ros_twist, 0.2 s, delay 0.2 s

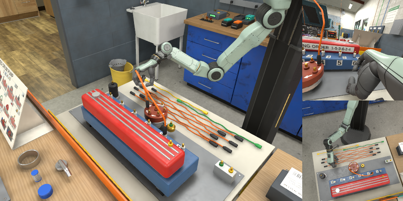R 763 -27 939, 20 48 -86, 97 2 24, 10, tips 22 36 129, 23 77 130, 8 52 89, -14 49 79. Base. Camera 982 1008 1618, -20 -78 -59, -97 25 -1

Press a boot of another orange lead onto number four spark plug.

twist: {linear: {x: 0.051, y: -0.172, z: -0.089}, angular: {x: -1.25, y: -0.15, z: 0.32}}
gripper: {position: 0.010}
thumb: {thumb_x: 0.000, thumb_y: 0.000, thumb_z: 0.000}
index: {index_x: 0.000, index_y: 0.000, index_z: 0.000}
middle: {middle_x: 0.000, middle_y: 0.000, middle_z: 0.000}
ring: {ring_x: 0.000, ring_y: 0.000, ring_z: 0.000}
cmd_vel: {linear: {x: 0.000, y: 0.000}, angular: {z: 0.00}}
